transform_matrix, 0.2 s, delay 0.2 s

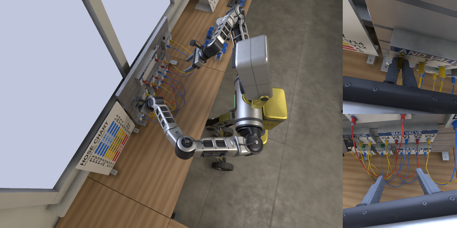R 381 -212 346, 64 -1 -77, -1 -100 0, 70. L 640 22 204, 63 -16 -76, -25 -97 0, 12. Base. Camera 329 456 1155, 11 -39 -91, -99 -14 -6
right matrix: 0.770 -0.015 0.638 0.381 -0.010 -1.000 -0.011 -0.212 0.638 0.002 -0.770 0.346; gripper: 0.070
left matrix: 0.737 -0.252 0.627 0.640 -0.195 -0.968 -0.160 0.022 0.647 -0.004 -0.762 0.204; gripper: 0.012
base: 0.000 0.000 0.000

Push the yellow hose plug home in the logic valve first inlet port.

right matrix: 0.769 -0.015 0.639 0.380 -0.010 -1.000 -0.011 -0.212 0.639 0.002 -0.769 0.347
left matrix: 0.740 -0.255 0.622 0.642 -0.197 -0.967 -0.162 0.021 0.643 -0.003 -0.766 0.204; gripper: 0.000
